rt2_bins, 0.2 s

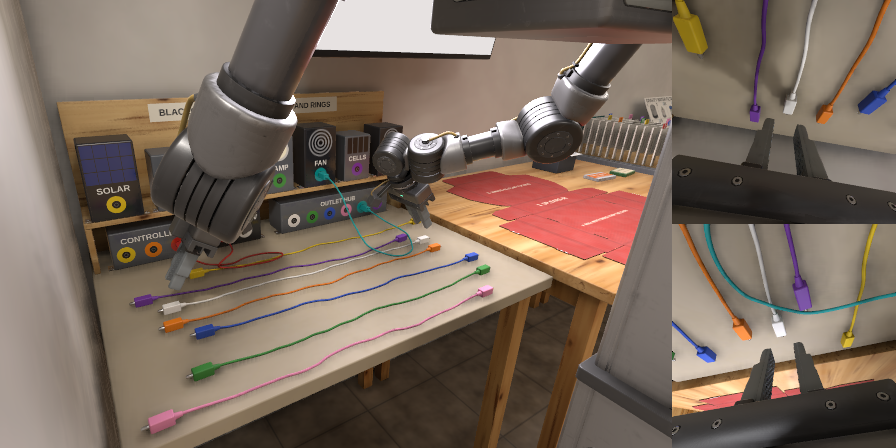R 479 -189 62, 0 -52 -85, 100 0 0, 25. L 485 399 63, 1 52 -85, -100 4 1, 25. Base. Camera -213 503 437, 78 -50 -38, -53 -85 2

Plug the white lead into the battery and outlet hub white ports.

0 127 128 128 128 127 126 198 127 130 127 127 128 130 197 128 128 128
